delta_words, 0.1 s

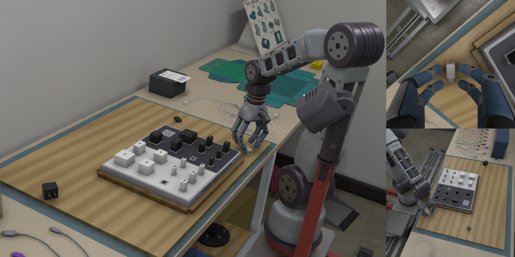R 267 743 1418, 0 100 0, -91 0 -41, 29, tips 19 -22 147, 18 22 146, -18 23 146, -18 -23 146. Base. Camera 789, 5 45 89, 99 -11 0

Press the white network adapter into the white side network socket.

R down 16 tipaway 0 close 3t500502499i500498500m500498500r500502500 B500500500
